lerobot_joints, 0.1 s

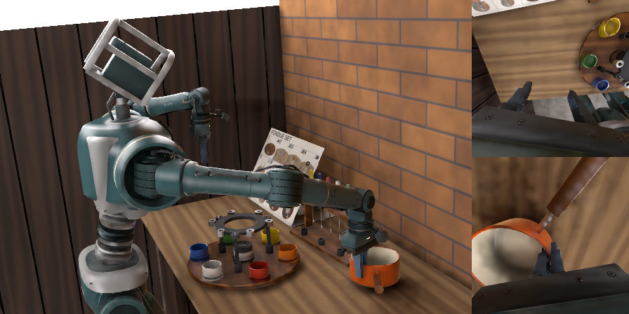R joints 84 35 -109 62 -83 68 -86, 567 -290 54, -2 -1 -100, -93 -37 2, 4. L joints 103 81 -89 125 -80 100 -154, 339 336 274, 0 0 -100, -33 -94 0, 71. Torso joints 435. Base. Camera -188 -1543 803, 31 91 -27, 94 -34 -8
{"right_j1.pos": 84.0, "right_j2.pos": 35.4, "right_j3.pos": -109.3, "right_j4.pos": 62.0, "right_j5.pos": -83.3, "right_j6.pos": 68.5, "right_j7.pos": -85.8, "right_grip.pos": 3, "left_j1.pos": 103.1, "left_j2.pos": 81.0, "left_j3.pos": -89.0, "left_j4.pos": 125.2, "left_j5.pos": -80.0, "left_j6.pos": 100.2, "left_j7.pos": -154.1, "left_grip.pos": 64, "t1.pos": 434.9, "forward.pos": 0.0, "left.pos": 0.0, "turn_left.pos": 0.0}

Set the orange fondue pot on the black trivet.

{"right_j1.pos": 88.9, "right_j2.pos": 38.5, "right_j3.pos": -109.3, "right_j4.pos": 72.0, "right_j5.pos": -84.6, "right_j6.pos": 71.4, "right_j7.pos": -79.0, "right_grip.pos": 0, "left_j1.pos": 103.2, "left_j2.pos": 81.2, "left_j3.pos": -89.0, "left_j4.pos": 125.4, "left_j5.pos": -80.0, "left_j6.pos": 100.2, "left_j7.pos": -154.2, "left_grip.pos": 64, "t1.pos": 435.3, "forward.pos": -0.2, "left.pos": 0.2, "turn_left.pos": 0.0}
